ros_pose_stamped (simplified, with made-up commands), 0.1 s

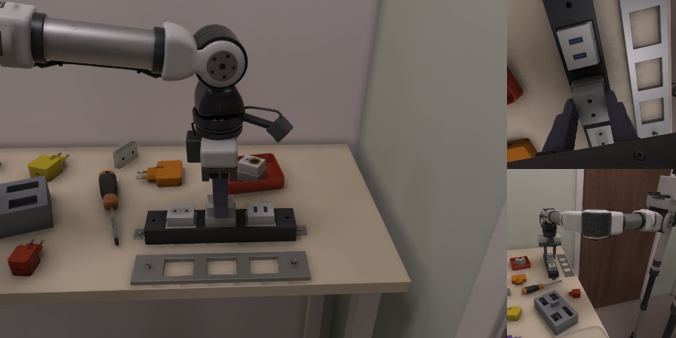R 742 -70 61, 1 1 -100, -94 -35 -1, 32. Base. Camera 208 -280 474, 81 24 -53, 30 -95 2
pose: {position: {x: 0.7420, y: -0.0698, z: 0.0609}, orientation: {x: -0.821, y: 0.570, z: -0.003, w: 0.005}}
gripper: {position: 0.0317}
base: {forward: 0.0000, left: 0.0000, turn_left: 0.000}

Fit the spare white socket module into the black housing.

pose: {position: {x: 0.7429, y: -0.0694, z: 0.0563}, orientation: {x: -0.821, y: 0.571, z: -0.003, w: 0.005}}
gripper: {position: 0.0004}
base: {forward: -0.0002, left: 0.0000, turn_left: 0.000}
